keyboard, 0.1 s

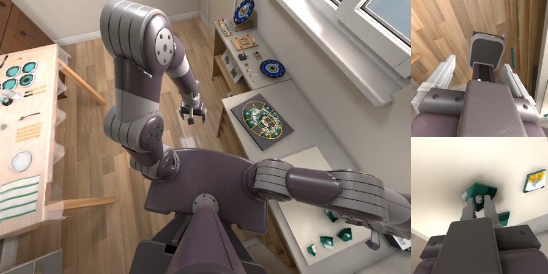R 665 777 -113, -1 100 0, 100 1 -5, 21. L -60 622 346, 0 100 0, 99 0 -17, 94. Base. Camera 1586, 0 93 36, 100 0 0

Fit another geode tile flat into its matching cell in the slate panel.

R> f5 x1
